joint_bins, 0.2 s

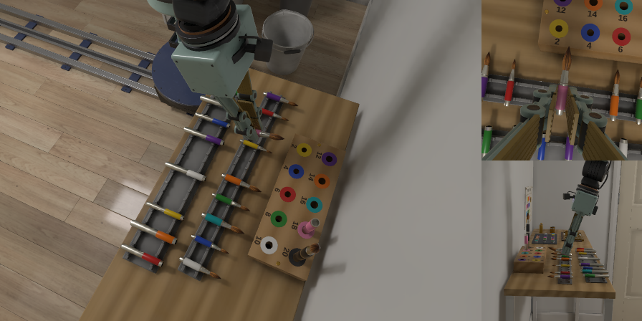R joints -36 43 116 53 17 77, 590 499 895, 1 29 -96, 100 -4 0, 14. Torso joints 164. Camera 882 596 1427, -36 -15 -92, -37 93 -1

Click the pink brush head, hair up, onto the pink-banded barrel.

138 128 127 177 140 74 0 128
